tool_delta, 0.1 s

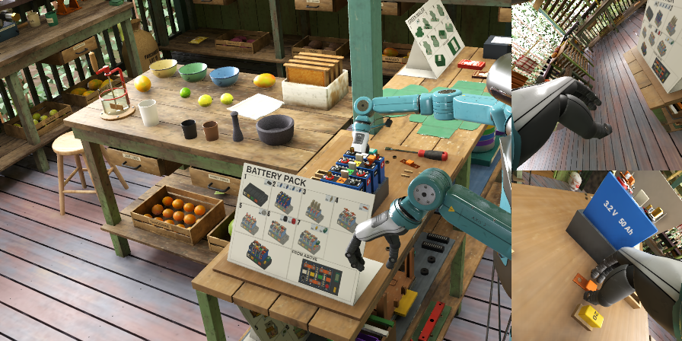R 230 1143 1833, 0 100 0, -47 0 -88, 29, tips 15 25 125, 21 69 125, 4 69 126. L 144 841 985, 0 100 0, 98 0 -21, 43, tips 15 -18 125, 21 -76 126, 5 -76 126. Base. Camera 2036, -6 51 86, 99 12 0

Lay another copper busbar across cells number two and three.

R500500505500500500500t500500500i500500500m500500500 L500500500500500500499t500500500i500500500 B500500500
